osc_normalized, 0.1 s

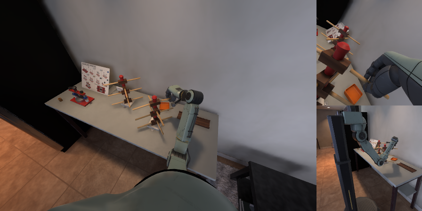R 672 180 275, 24 29 -93, 67 65 37, 7, tips 20 44 148, 30 71 150, 8 70 150, -13 51 68. Base. Head 23 46. Camera 105 32 798, 64 27 -72, 39 -92 0

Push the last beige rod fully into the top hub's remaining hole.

[-0.012, 0.007, 0.005, -0.006, -0.002, 0.014, 1.00, 0.000, 0.000, 0.000, 0.000, 0.000, 0.000, 0.000, 0.000, 0.000, 0.000, 0.000, 0.000, 0.000, 0.000, 0.000, 0.000, 0.000]
